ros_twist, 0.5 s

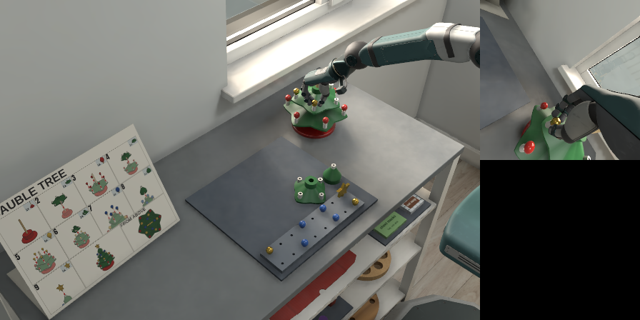R 663 57 147, 3 -12 -99, 97 24 0, 14, tips 14 33 124, 25 61 125, 6 62 124. Camera -146 1190 1195, 52 -52 -68, -71 -71 0

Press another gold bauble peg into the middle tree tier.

twist: {linear: {x: -0.048, y: 0.095, z: 0.038}, angular: {x: 0.00, y: 0.00, z: 0.18}}
gripper: {position: 0.024}
thumb: {thumb_x: 0.001, thumb_y: -0.009, thumb_z: 0.001}
index: {index_x: -0.002, index_y: 0.005, index_z: 0.000}
middle: {middle_x: 0.000, middle_y: 0.005, middle_z: 0.002}
